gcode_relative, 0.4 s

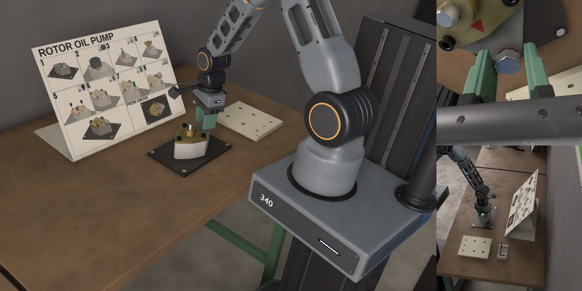R 49 -404 81, 0 0 -100, -24 -97 0, 33. Base. Camera 832 405 737, -61 -58 -55, -74 66 11

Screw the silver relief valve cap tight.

G91 G1 X0.0 Y0.0 Z0.0 A0.0 B0.0 C0.4 S0.0
